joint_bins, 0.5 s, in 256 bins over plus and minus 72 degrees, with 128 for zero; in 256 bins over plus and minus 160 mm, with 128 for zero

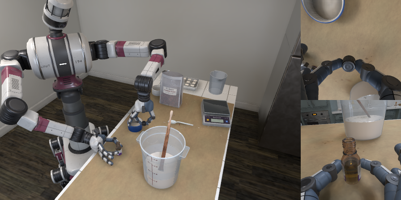R joints 76 6 52 86 -44 48 46, 552 169 35, 64 76 -14, 76 -64 0, 25, tips 0 -22 144, 23 78 145, 0 21 145, -23 78 145. L joints 102 58 72 101 94 81 106, 511 334 129, 0 1 -100, 43 90 1, 16, tips 0 14 144, 23 -78 145, 0 -20 146, -23 -78 145. Torso joints 307. Camera 1355 15 874, -77 32 -56, 38 93 1

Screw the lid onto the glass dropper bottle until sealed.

127 128 128 127 127 128 129 21 128 128 128 128 128 128 128 128 128 128 128 128 123 111 132 123 128 127 175 3 128 128 128 128 128 128 128 128 128 128 128 128 132
